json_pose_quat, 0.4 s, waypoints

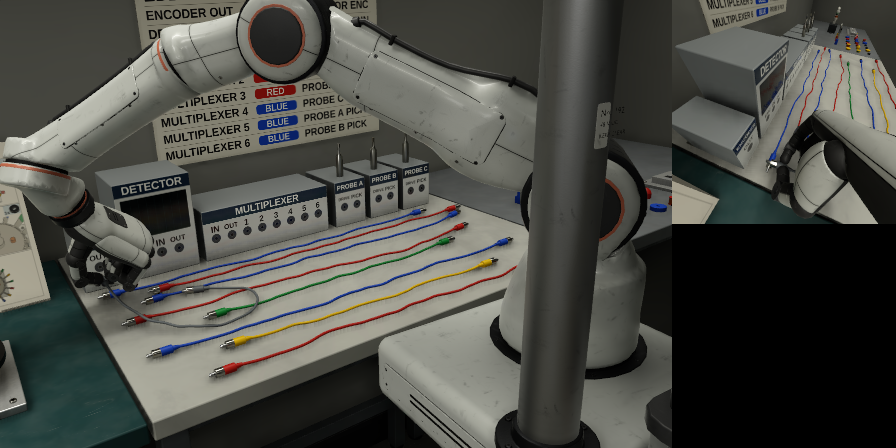R 673 428 38, 38 23 -89, 10 -97 -21, 0, tips 24 51 155, 27 77 157, 9 64 89, -14 61 79, -31 60 72. Base. Camera -376 525 482, 83 -44 -34, -48 -88 -4
{"arm": {"position": [0.673, 0.428, 0.038], "rotation": [0.113, -0.973, -0.030, -0.201], "gripper": 0.000, "thumb": [0.024, 0.051, 0.155], "index": [0.027, 0.077, 0.157], "middle": [0.009, 0.064, 0.089], "ring": [-0.014, 0.061, 0.079], "little": [-0.031, 0.060, 0.072]}, "base": [0.000, 0.000, 0.000]}

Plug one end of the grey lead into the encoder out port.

{"arm": {"position": [0.675, 0.427, 0.039], "rotation": [0.113, -0.972, -0.030, -0.202], "thumb": [0.024, 0.055, 0.153], "index": [0.027, 0.072, 0.154], "middle": [0.009, 0.064, 0.090], "ring": [-0.014, 0.061, 0.080], "little": [-0.030, 0.059, 0.073]}}
